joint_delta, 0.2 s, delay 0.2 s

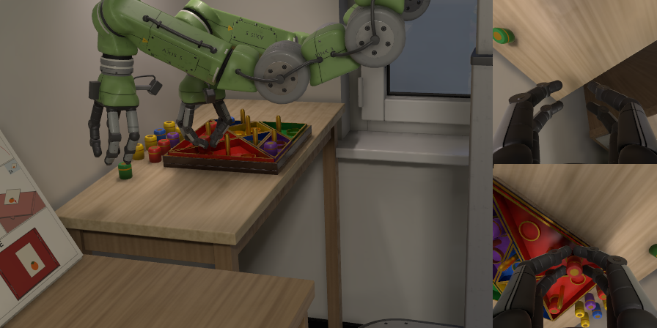R joints -35 15 29 69 117 147 116, 483 66 796, 3 -4 -100, 79 61 0, 1, tips 18 -12 143, 18 5 142, -18 18 146, -18 -20 146. L joints 11 3 54 61 119 141 73, 557 320 853, 11 13 -98, -78 62 0, 38, tips 18 27 147, 18 -27 146, -18 -27 146, -18 27 146. Torso joints 639. Base. Camera -202 1566 1340, 35 -87 -34, -94 -35 -6

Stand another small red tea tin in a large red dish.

R500507474506525469525499t500500500i500500500m500487495r500513496 L500500500500500500500499t500500500i500499500m500500500r500500500 B500500500
